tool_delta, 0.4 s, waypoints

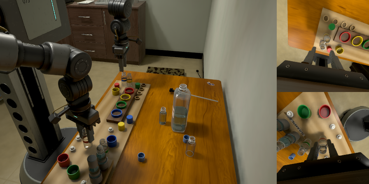R -188 516 509, 0 100 0, -84 0 55, 29. L -88 470 954, -1 100 0, -20 0 -98, 46. Base. Camera 590, -1 55 84, 100 2 0

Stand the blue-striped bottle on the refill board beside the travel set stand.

R542489409500500500494 L500501507 B500500500
